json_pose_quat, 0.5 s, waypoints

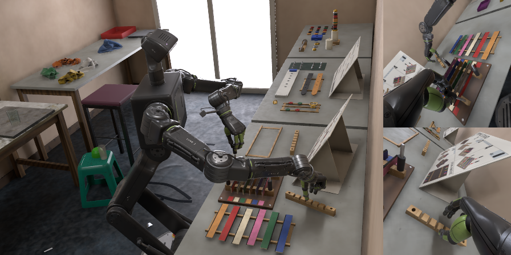R 614 -233 54, 0 0 -100, 59 81 0, 34, tips 15 22 125, 24 71 126, 6 71 126, -10 40 66, -21 39 60. L 321 -18 161, 0 0 -100, -70 72 0, 9, tips 15 -35 124, 24 -60 125, 6 -58 126, -10 -42 56, -22 -42 51. Base. Camera 430 -1547 1051, -16 88 -45, 98 12 -13
{"right": {"position": [0.614, -0.233, 0.054], "rotation": [0.002, -0.309, -0.951, -0.002], "gripper": 0.034, "thumb": [0.015, 0.022, 0.125], "index": [0.024, 0.071, 0.126], "middle": [0.006, 0.071, 0.126], "ring": [-0.010, 0.040, 0.066], "little": [-0.021, 0.039, 0.060]}, "left": {"position": [0.321, -0.018, 0.161], "rotation": [0.001, -0.376, 0.927, 0.002], "gripper": 0.009, "thumb": [0.015, -0.035, 0.124], "index": [0.024, -0.060, 0.125], "middle": [0.006, -0.058, 0.126], "ring": [-0.010, -0.042, 0.056], "little": [-0.022, -0.042, 0.051]}, "base": [0.000, 0.000, 0.000]}

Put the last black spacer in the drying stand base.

{"right": {"ring": [-0.010, 0.040, 0.065]}, "left": {"position": [0.319, -0.016, 0.148], "rotation": [0.001, -0.382, 0.924, -0.021], "gripper": 0.000, "thumb": [0.016, -0.046, 0.121], "index": [0.023, -0.054, 0.123], "middle": [0.006, -0.052, 0.123], "ring": [-0.011, -0.042, 0.057], "little": [-0.022, -0.042, 0.050]}}
